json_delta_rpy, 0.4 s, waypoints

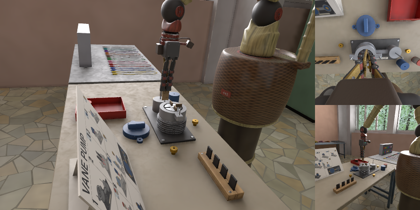R 571 -14 201, 1 0 -100, -29 -96 0, 4. Base. Camera 1084 655 515, -53 -73 -43, -83 56 7

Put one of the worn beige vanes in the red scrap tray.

{"arm": {"position": {"x": 75.4, "y": -137.2, "z": -14.6}, "rotation": {"roll": 0.0, "pitch": 0.1, "yaw": -0.1}, "grip": 0.00}, "base": {"forward": 0.0, "left": -0.2, "turn_left": 0.0}}
